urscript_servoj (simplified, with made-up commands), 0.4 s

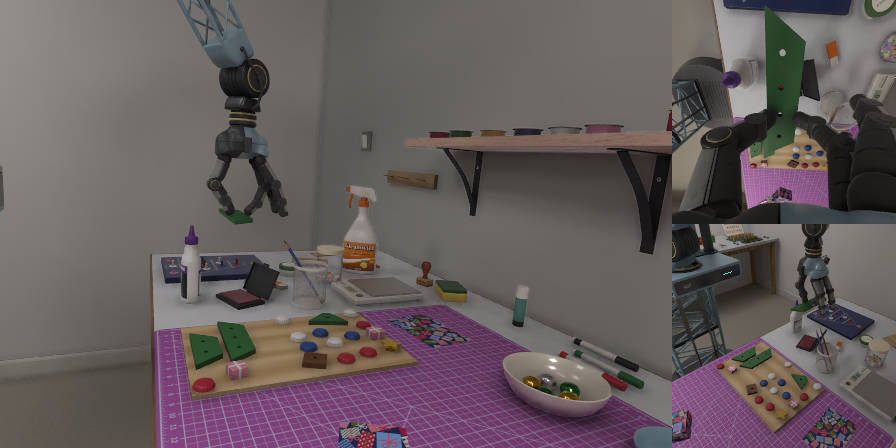R joints -24 27 0 113 0 41 29, 597 243 226, -1 -1 -100, 100 -7 -1, 21, tips 0 -22 176, 30 94 177, 0 21 178, -30 94 177. Torso joints 520. Camera 329 -695 344, 48 86 -15, 88 -48 7
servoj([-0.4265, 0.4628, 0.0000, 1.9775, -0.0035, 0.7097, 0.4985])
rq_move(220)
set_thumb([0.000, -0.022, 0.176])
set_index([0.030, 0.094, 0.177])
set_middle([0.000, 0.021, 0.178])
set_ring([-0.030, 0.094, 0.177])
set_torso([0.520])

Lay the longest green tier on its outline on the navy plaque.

servoj([-0.5723, 0.5569, 0.0129, 1.8909, -0.0097, 0.6947, 0.6515])
rq_move(246)
set_thumb([0.000, -0.013, 0.172])
set_middle([0.000, 0.006, 0.172])
